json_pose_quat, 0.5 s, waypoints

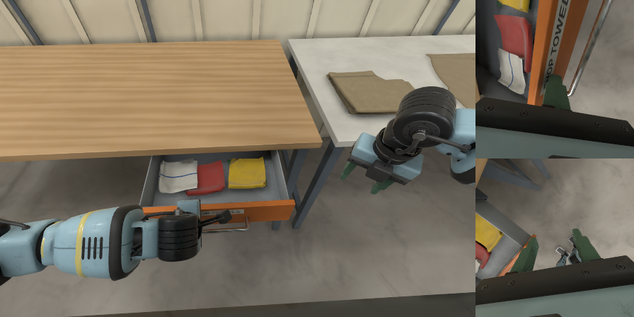R 448 -302 902, 10 -1 -99, -56 -83 -5, 60. L 438 97 762, 53 1 -85, -85 -1 -53, 0. Base. Head -3 50. Camera 183 -4 1323, 64 -3 -77, -5 -100 0
{"right": {"position": [0.448, -0.302, 0.902], "rotation": [0.010, -0.954, 0.295, -0.050], "gripper": 0.060}, "left": {"position": [0.438, 0.097, 0.762], "rotation": [0.198, -0.683, 0.676, -0.193], "gripper": 0.000}, "base": [0.000, 0.000, 0.000], "head": [-0.050, 0.881]}

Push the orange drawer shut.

{"right": {"position": [0.448, -0.303, 0.901]}, "left": {"position": [0.479, 0.099, 0.764], "rotation": [0.245, -0.669, 0.661, -0.237]}}
